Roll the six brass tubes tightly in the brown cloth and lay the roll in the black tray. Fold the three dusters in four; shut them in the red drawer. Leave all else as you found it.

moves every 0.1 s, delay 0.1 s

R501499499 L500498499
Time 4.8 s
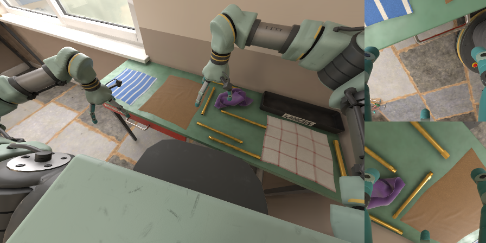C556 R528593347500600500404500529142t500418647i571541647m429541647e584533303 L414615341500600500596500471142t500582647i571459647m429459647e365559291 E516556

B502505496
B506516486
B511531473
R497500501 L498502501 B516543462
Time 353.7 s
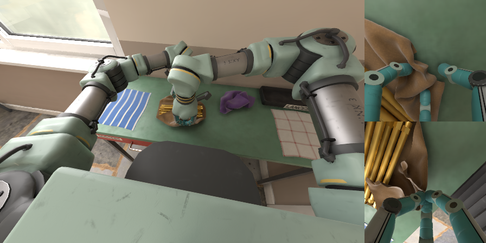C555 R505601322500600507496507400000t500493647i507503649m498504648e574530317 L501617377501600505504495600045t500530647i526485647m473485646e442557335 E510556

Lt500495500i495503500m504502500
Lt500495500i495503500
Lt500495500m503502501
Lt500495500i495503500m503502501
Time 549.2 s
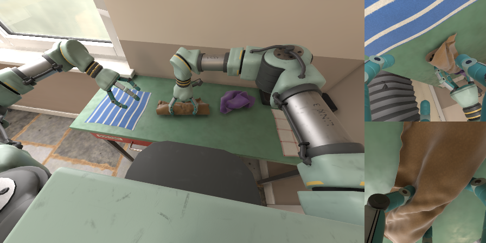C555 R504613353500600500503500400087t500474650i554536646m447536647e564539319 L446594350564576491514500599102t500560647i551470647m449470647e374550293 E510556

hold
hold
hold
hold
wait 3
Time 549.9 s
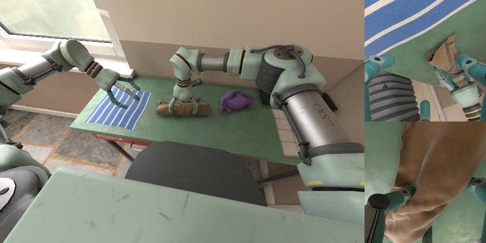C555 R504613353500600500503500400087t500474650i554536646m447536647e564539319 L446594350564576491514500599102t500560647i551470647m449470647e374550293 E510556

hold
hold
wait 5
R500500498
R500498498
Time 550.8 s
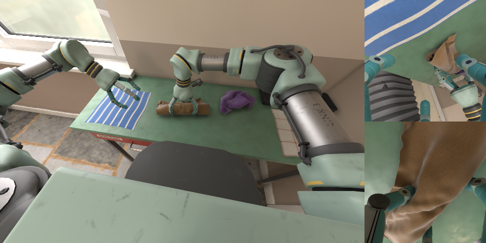C555 R504613353500600500503500400087t500474650i554536646m447536647e564539319 L446594350564576491514500599102t500560647i551470647m449470647e374550293 E510556

R501496498
R501494497
R501492497
R501491497
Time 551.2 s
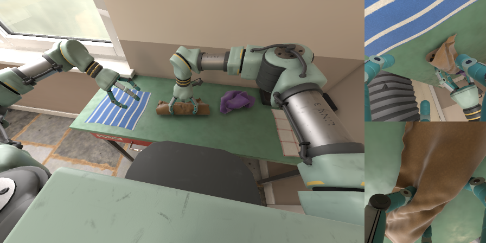C555 R504612352501600500503500400084t500476649i554533646m447534647e564538319 L446594350564576491514500599102t500560647i551470647m449470647e374550293 E510556

R501490497
R501490498t500505498
R501490498t500503499
R501491498
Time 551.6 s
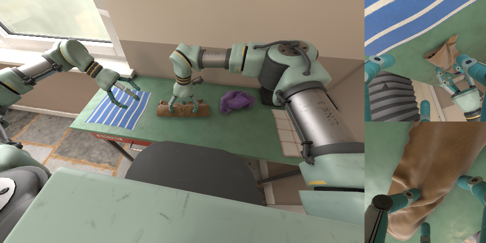C555 R504610352500600500503500400077t500482648i553531646m447530647e565537319 L446594350564576491514500599102t500560647i551470647m449470647e374550293 E510556

R501491498
R501491497
R501491498
R500493498
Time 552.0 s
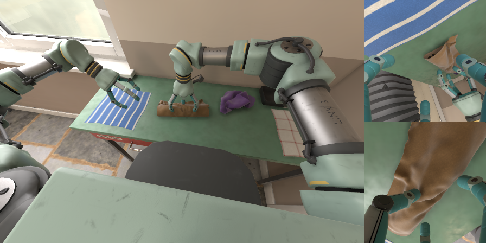C555 R504607352500600500503500400076t500483647i553531646m447530647e565535319 L446594350564576491514500599102t500560647i551470647m449470647e374550293 E510556

R500495498
hold
hold
hold
Rt500494499i491495500m507496500
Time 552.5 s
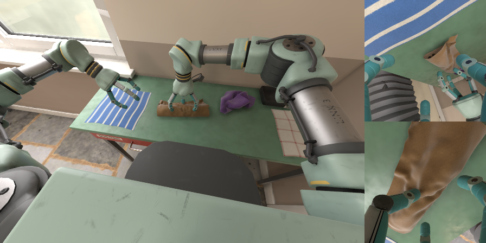C555 R504606351500600500503500400076t500483647i553531646m447530647e565534319 L446594350564576491514500599102t500560647i551470647m449470647e374550293 E510556

Ri490494501m511494501
R501499499t500485503i490494500m510494500
Rt500485503i491494500m510494500
Rt500485503i491495500m508495499
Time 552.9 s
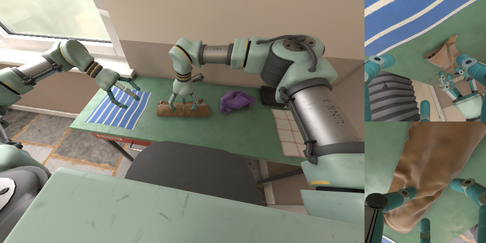C555 R504606351500600500503500400068t500473649i543525647m457525648e565534319 L446594350564576491514500599102t500560647i551470647m449470647e374550293 E510556

Rt500485502
Rt500485501
Rt500485500
Rt500484499
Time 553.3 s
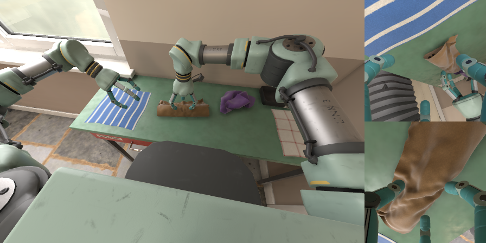C555 R504606351500600500503500400070t500454651i536521647m463521647e565534319 L446594350564576491514500599102t500560647i551470647m449470647e374550293 E510556

Rt500485499
Rt500485498
Rt500486498
Rt500489498
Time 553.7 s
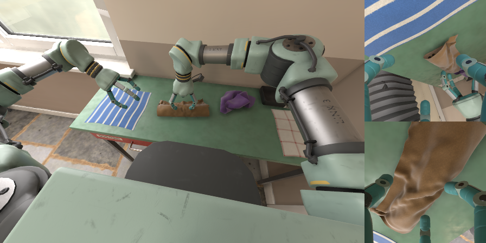C555 R504606351500600500503500400082t500435649i536521647m464521647e565534319 L446594350564576491514500599102t500560647i551470647m449470647e374550293 E510556

Rt500492499
Rt500493499
R501498498t500494499
R501498496t500494499
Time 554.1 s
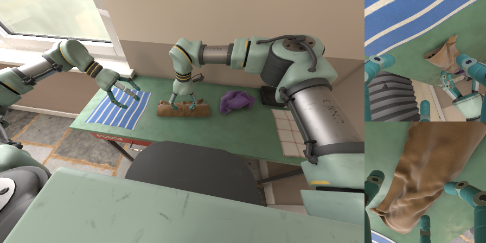C555 R504606351500600500503500400090t500424648i536521647m464521647e565534319 L446594350564576491514500599102t500560647i551470647m449470647e374550293 E510556

R501498495t500494498
R501498494
R501499494500501500500t500497499
R501499493
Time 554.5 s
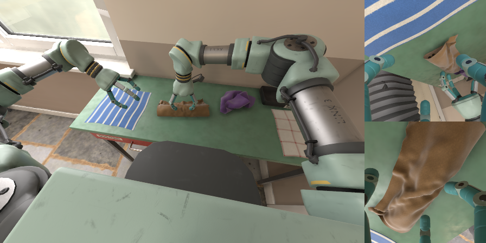C555 R504606350500600500503500400094t500417646i536521647m464521647e565534319 L446594350564576491514500599102t500560647i551470647m449470647e374550293 E510556

R501499493
R501499493
R501499494
R501499494
